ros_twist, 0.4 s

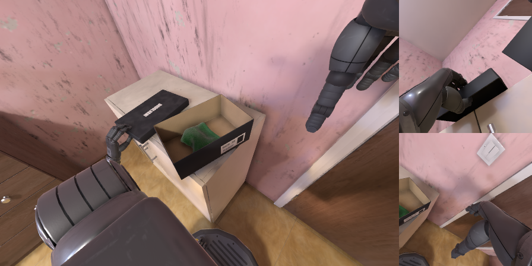R 365 52 343, 0 0 -100, 100 0 0, 96, tips 15 -12 123, 21 106 124, 4 106 125, -13 107 122, -28 104 102. L 194 617 31, 99 12 11, 11 2 -99, 18, tips 16 -33 123, 21 -65 125, 4 -65 125, -12 -66 121, -28 -68 109. Camera 130 60 484, 42 50 -76, 68 -72 -11

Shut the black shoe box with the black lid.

right_twist: {linear: {x: 0.000, y: 0.000, z: 0.000}, angular: {x: 0.00, y: 0.00, z: 0.00}}
right_gripper: {position: 0.096}
right_thumb: {thumb_x: 0.000, thumb_y: 0.000, thumb_z: 0.000}
right_index: {index_x: 0.000, index_y: 0.000, index_z: 0.000}
right_middle: {middle_x: 0.000, middle_y: 0.000, middle_z: 0.000}
right_ring: {ring_x: 0.000, ring_y: 0.000, ring_z: 0.000}
right_little: {little_x: 0.000, little_y: 0.000, little_z: 0.000}
left_twist: {linear: {x: -0.001, y: 0.001, z: 0.129}, angular: {x: 0.03, y: -0.18, z: 0.00}}
left_gripper: {position: 0.000}
left_thumb: {thumb_x: -0.003, thumb_y: 0.002, thumb_z: 0.002}
left_index: {index_x: 0.000, index_y: 0.000, index_z: 0.000}
left_middle: {middle_x: 0.000, middle_y: 0.000, middle_z: 0.000}
left_ring: {ring_x: 0.000, ring_y: 0.005, ring_z: -0.001}
left_little: {little_x: 0.000, little_y: 0.000, little_z: 0.000}
